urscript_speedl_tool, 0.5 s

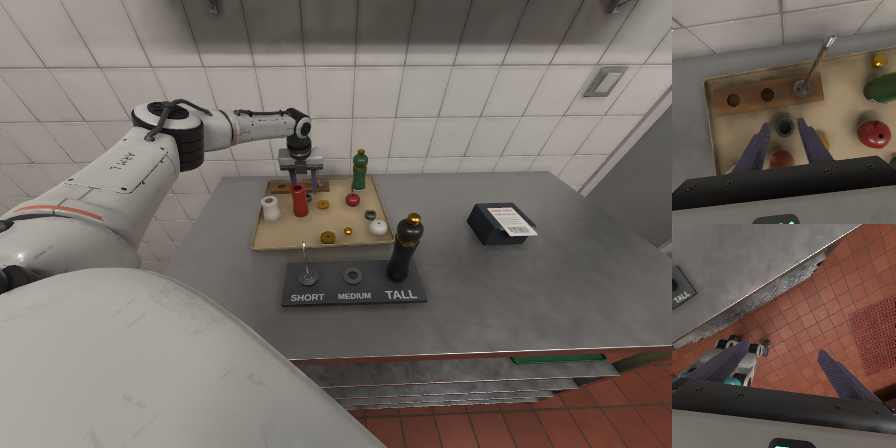R 475 179 -24, 0 100 0, 81 0 -59, 128. L -107 459 665, -2 97 26, 100 0 6, 51. Base. Head 36 43. Camera 503, 0 68 73, 100 0 0

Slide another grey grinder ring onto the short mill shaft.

speedl(in_tool([0.000, 0.000, 0.000, 0.00, 0.00, 0.00]), a=5) # right
rq_move(0) # right
speedl(in_tool([-0.011, 0.001, 0.039, -0.02, 0.00, 0.00]), a=5) # left
rq_move(234) # left
set_base([0.000, 0.000, 0.000])
set_head([0.00, 0.00])
